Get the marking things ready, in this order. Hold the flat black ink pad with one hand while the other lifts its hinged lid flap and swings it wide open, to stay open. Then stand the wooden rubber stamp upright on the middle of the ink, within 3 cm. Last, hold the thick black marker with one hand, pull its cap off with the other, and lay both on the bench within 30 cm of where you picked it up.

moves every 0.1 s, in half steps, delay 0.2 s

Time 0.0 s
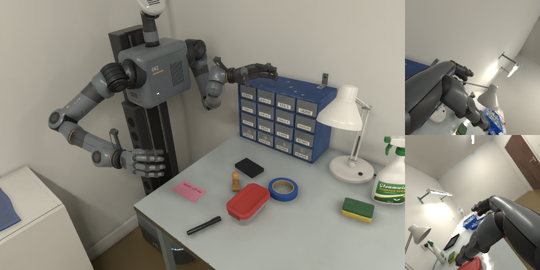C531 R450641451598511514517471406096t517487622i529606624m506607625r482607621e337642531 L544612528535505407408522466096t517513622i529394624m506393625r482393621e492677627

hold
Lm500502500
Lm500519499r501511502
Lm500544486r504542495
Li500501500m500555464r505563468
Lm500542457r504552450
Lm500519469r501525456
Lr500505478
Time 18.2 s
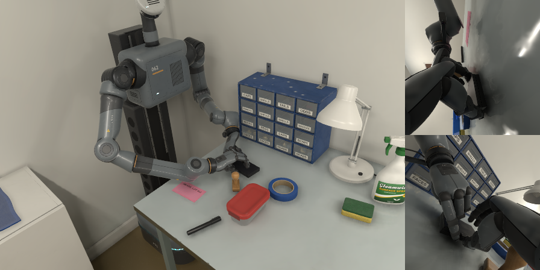C531 R519703512561576523571435526035t516519624i526570625m506571625r485571621e390660497 L520709524550569448563512577043t512493625i527413626m506455564r486457556e479676648

R506496502t502508499 L498514499
L498512499
L498510499
R502498501t502510499 L498508499
hold
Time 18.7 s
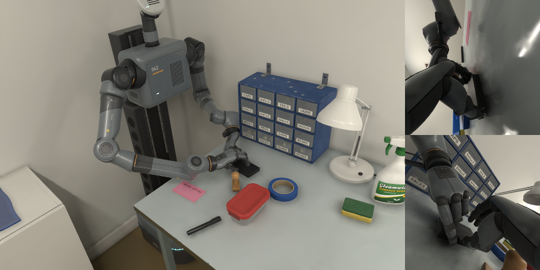C531 R520701512561576523571435526033t516521623i526570625m506571625r485571621e390659496 L520709524550569448563512577043t512493625i527413626m506455564r486457556e479676648

Rt502510499
Rt502510499
hold
Rt502510498 L498508499
R504498501501500498500t502510498
R500500500501500496500t502511498 L498506499
R495500496502500494500 L498504499
R490502492503500492500 L498502499
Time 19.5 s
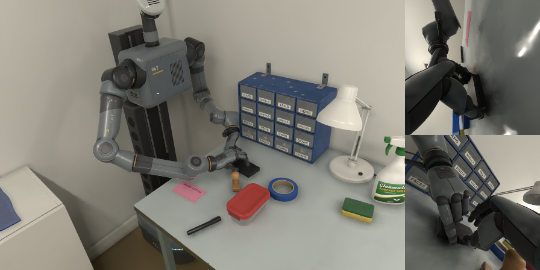C531 R520701512561576523571435526032t517522624i526570625m506571625r485571621e390659496 L520709524550570449563511577043t513493625i527413626m506455564r486457556e479676647

R488504492503500492500 L498500499
R491508495t501506498 L500498500
R496516499t499496501 L500496500
R500512500t498492501 L500496500
R500510500t498490502 L500496500
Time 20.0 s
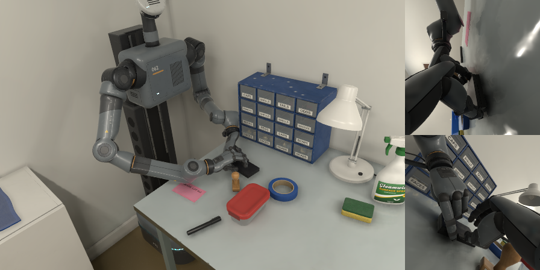C531 R517702511565572524568431525022t519532622i526570625m506571625r485571621e387662500 L520709524550570450563510577043t512493625i527412626m506455564r486457556e480676647

Rt498489502
Rt498487502
Rt497485502
Rt497483503
Rt497482503 L500496500
R502512501t497480503
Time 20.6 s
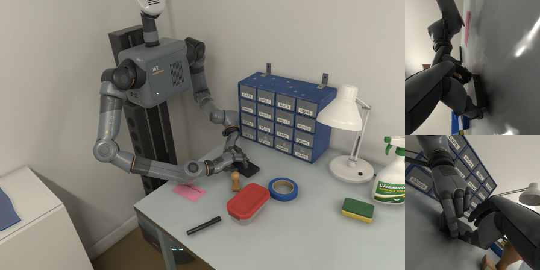C531 R518703511565572525567430525023t518532622i526570625m506571625r485571621e388662500 L520709524551570450563509577043t511493625i527413626m506455564r486457556e479676647

R505514504t497480502
R500502500500500500500t497479502 L500500500500500500500
R499502497t497478502
Rt498482501
R500500500t501505500
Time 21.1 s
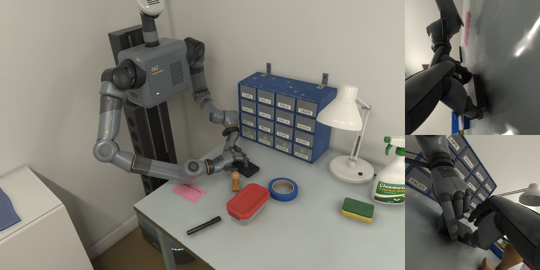C531 R518701511565572525567430525028t517526623i526570625m506571625r485571621e388662500 L520709524551570450563508577043t511493625i527412626m506455564r486457556e479676647

Rt502511499
Rt502512499
hold
R498500499
R496500499
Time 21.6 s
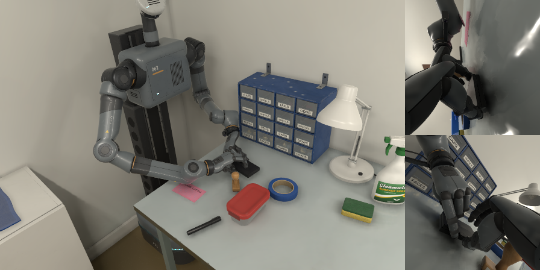C531 R518702511565572525567430525034t516520624i526570625m506571625r485571621e388662500 L520708524551570450563509577043t511493625i527412626m506455564r486457556e479676647

R497502497
R499504497 L500498500
R500506500
R500506500
R500506500
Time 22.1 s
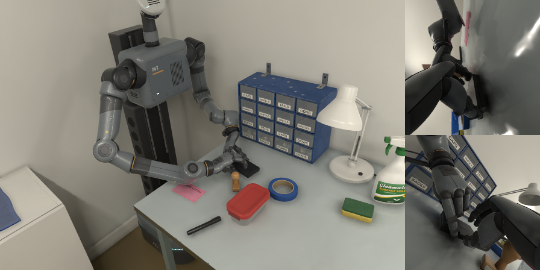C531 R517703510565572525567430525031t517523623i526570625m506571625r485571621e387663500 L520708524551570450563509577043t511493625i527412626m506455564r486457556e479676647

R500506500
hold
hold
hold
R501498503
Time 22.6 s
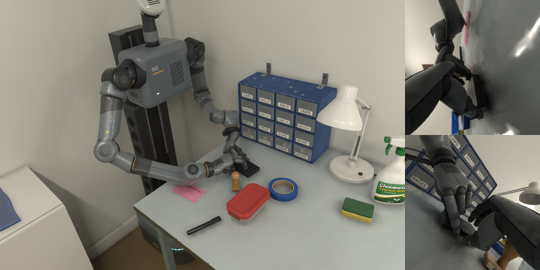C531 R517704510565572525567430525031t517523623i526570625m506571625r485571621e388663501 L520708524551570450563509577043t511493625i527412626m506455564r486457556e479676647

R505500504 Lt509460495
R509500505
R509500505
R509500505
R508500507
R510500508
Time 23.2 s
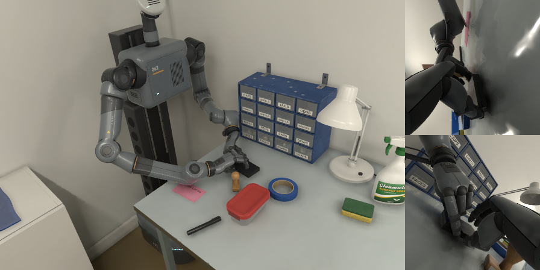C531 R519704511565572525567430525032t517523624i526570625m506571625r485571621e389663501 L520708524551570450563509577043t513493625i527413626m506455564r486457556e479676647

R498500499 L500500500
Rt500503500
Lt505459495
Rt500503500
hold
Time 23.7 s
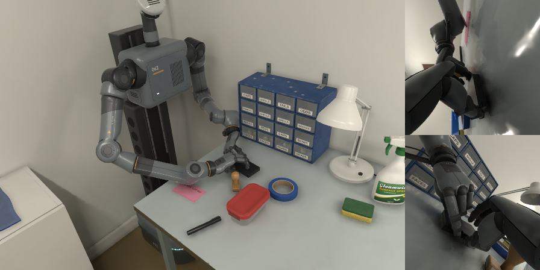C531 R519704512565572525567430525032t517522624i526570625m506571625r485571621e389664501 L520708524551570450563509577043t514493625i527412626m506455564r486457556e480676647

hold
R501498503 L500498500
R501498503499500502500 L498494499
Rt501503499
R501500503 L498496499
R501500503 L500502500
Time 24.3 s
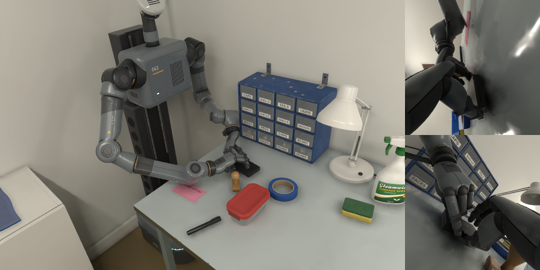C531 R519704512565572525567431525032t516523624i526570625m506571625r485571621e389663501 L520708524551570450563509577043t512493625i527413626m506455564r486457556e480676647

L500506500
R502498501t501502500 L500512500
L499516502
R502496501 L499518502
L499520502
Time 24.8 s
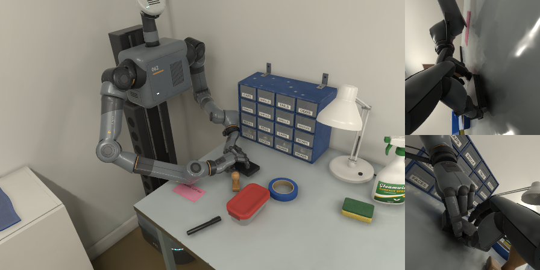C531 R520704512565572524568431525032t517522623i526570625m506571625r485571621e390663501 L520708524551570450563509577043t512493625i527413626m506455564r486457556e480676647

R502494501500502500500t501506499 L499520502
R502492501t502507499
R502494501500500500500
Rt502507499
Rt502507499
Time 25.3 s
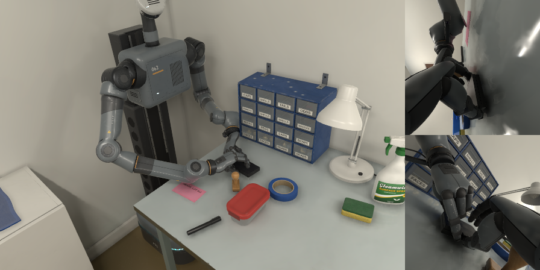C531 R520703512565572524568431525034t516520624i526570625m506571625r485571621e390663501 L520709524551569448563512577043t512493625i527412626m506455564r486457556e480675648

hold
hold
R500498500
R500494500 L500516500
R502492501 L500514500
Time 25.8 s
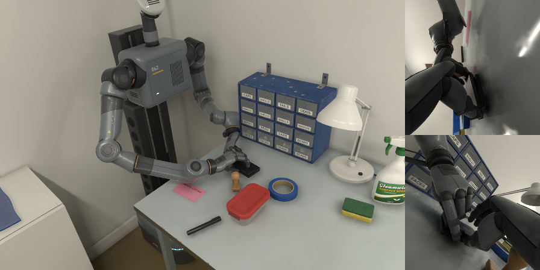C531 R520703513565572524568431525031t517523623i526570625m506571625r485571621e390663501 L520709524550569448563512577043t512493625i527412626m506455564r486457556e480675648

R503492499 L498512499
R503494499 L498510499
R502494501 L498508499
R500494500
R500496500 L498506499t505469498i498533496
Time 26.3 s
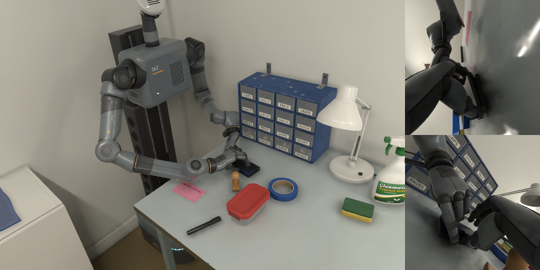C531 R520702513565572524568431525031t517523624i526570625m506571625r485571621e389662500 L520709524550570449563511577043t512493625i527412626m506455564r486457556e480676648

Lt501490500i499511500
R502498501 Lt500501500i500500501
Rt501504500 Lt500501500i500499500
Rt500502500 Lt500500501i500498500
Lt500500501i500498500
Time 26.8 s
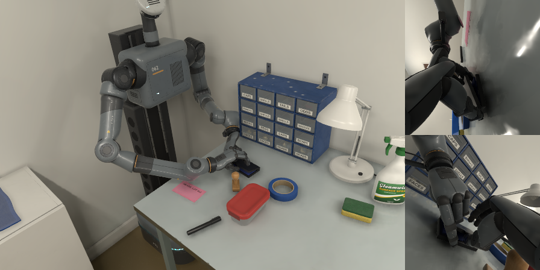C531 R520701513565572524568431525029t518526623i526570625m506571625r485571621e389662499 L520709524551570449563510577046t511496625i527411626m506455564r486457556e480676647

Rt500499500 Lt501504500i501493500m500500502r500501502
Lt504508498i501489498m500501505r500501505
Rt500498500 L500506500t506512498i501487497m500502507r500501505
Rt500498500 Lt507512497i501489496m500501507r500501505
Lt503506499i501492497m500499506r500501505
